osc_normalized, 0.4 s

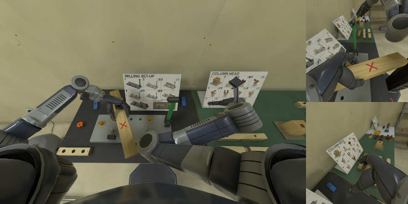R 401 -339 302, 63 11 -77, 17 -98 0, 96, tips 15 -12 123, 21 106 124, 4 106 125, -13 107 122, -28 104 102. L 360 172 224, -50 -21 -84, -39 92 0, 50, tips 15 -15 124, 23 -79 126, 6 -79 125, -10 -43 56, -22 -42 51. Base. Head 0 54. Camera 106 2 714, 58 0 -81, 0 -100 0

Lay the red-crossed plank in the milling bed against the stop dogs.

[0.000, 0.000, 0.000, 0.000, 0.000, 0.000, -1.00, 0.000, 0.000, 0.000, 0.000, 0.000, 0.000, 0.000, 0.000, 0.000, 0.000, 0.000, 0.000, 0.000, 0.000, 0.000, 0.161, -0.006, -0.204, -0.005, -0.001, 0.470, 0.27, 0.000, 0.000, 0.000, 0.000, 0.000, 0.000, 0.000, 0.000, 0.000, 0.000, 0.000, 0.000, 0.000, 0.000, 0.000, 0.000, 0.000, 0.000, 0.000, 0.000]
